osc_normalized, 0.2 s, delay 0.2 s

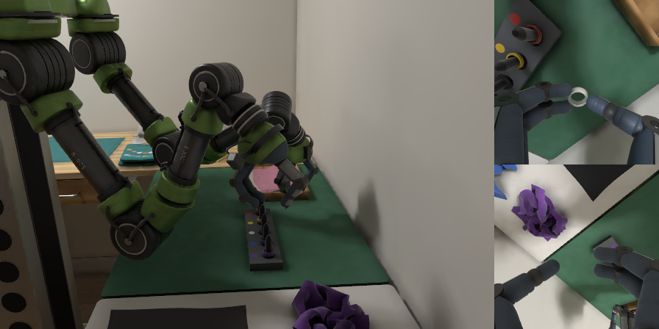R 533 -383 191, 15 0 -99, -81 58 -12, 39, tips 0 -29 129, 12 28 131, -12 28 131. L 629 -68 79, 1 -1 -100, 80 60 0, 17, tips 0 20 129, 12 -14 131, -12 -13 131. Base. Camera 465 -1064 509, 3 94 -33, 100 -4 -2

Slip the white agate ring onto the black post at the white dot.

[0.000, 0.000, 0.000, 0.000, 0.000, 0.000, 0.38, 0.000, 0.000, 0.000, 0.000, 0.000, 0.000, 0.000, 0.000, 0.000, -0.079, -0.091, 0.014, 0.007, 0.017, -0.186, 0.96, 0.000, 0.005, 0.009, 0.000, 0.009, -0.004, 0.000, 0.005, -0.006, 0.000, 0.000, 0.000]
